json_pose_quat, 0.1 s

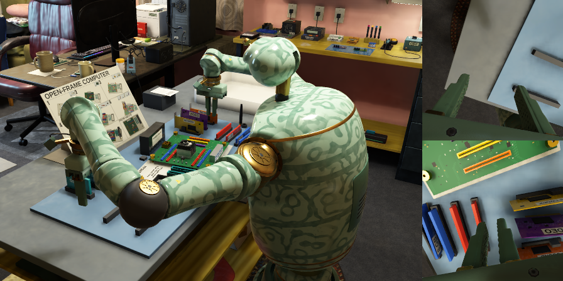R 502 -321 942, 0 -1 -100, 100 4 0, 14. L 442 421 1003, 0 0 -100, 17 -99 0, 63. Base. Camera -240 1085 1595, 42 -80 -44, -88 -47 2
{"right": {"position": [0.502, -0.321, 0.942], "rotation": [0.002, 0.693, 0.721, -0.002], "gripper": 0.014}, "left": {"position": [0.442, 0.421, 1.003], "rotation": [0.001, 0.997, 0.083, 0.001], "gripper": 0.063}, "base": [0.000, 0.000, 0.000]}

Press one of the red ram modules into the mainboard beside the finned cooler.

{"right": {"position": [0.477, -0.369, 0.922], "rotation": [-0.001, 0.702, 0.712, -0.005]}, "left": {"rotation": [0.000, 0.997, 0.083, 0.001]}}
